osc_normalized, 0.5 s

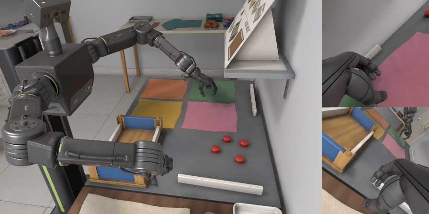R 526 -337 126, 0 0 -100, 5 100 0, 33, tips 12 16 104, 20 62 106, 6 62 105, -9 34 55, -18 32 50. L 646 267 88, 14 0 -99, -99 3 -14, 30, tips 12 -18 105, 20 -61 106, 5 -60 105, -9 -33 55, -18 -33 49. Base. Camera 690 -861 713, -21 83 -52, 98 21 -7

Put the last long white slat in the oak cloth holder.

[0.003, 0.004, 0.001, 0.000, 0.000, 0.000, 0.18, 0.000, 0.000, 0.000, 0.000, 0.000, 0.000, 0.000, 0.000, 0.000, 0.000, 0.000, 0.000, 0.000, 0.000, 0.000, 0.003, 0.005, -0.002, 0.000, 0.000, 0.000, 0.26, 0.000, 0.000, 0.000, 0.000, 0.000, 0.000, 0.000, 0.000, 0.000, 0.000, 0.000, 0.000, 0.000, 0.000, 0.000, 0.730, 0.388, 0.000]
